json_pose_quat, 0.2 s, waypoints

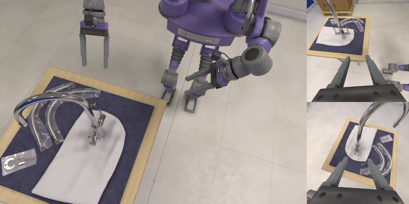R 550 -310 287, 57 13 -81, 22 -98 0, 62. L 501 20 246, 14 -69 -71, -98 -20 0, 48. Camera 969 5 931, -46 -11 -88, -30 95 4
{"right": {"position": [0.550, -0.310, 0.287], "rotation": [0.032, -0.945, -0.105, -0.307], "gripper": 0.062}, "left": {"position": [0.501, 0.020, 0.246], "rotation": [0.241, 0.715, -0.585, 0.297], "gripper": 0.048}}

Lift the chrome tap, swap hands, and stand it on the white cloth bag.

{"done": true}
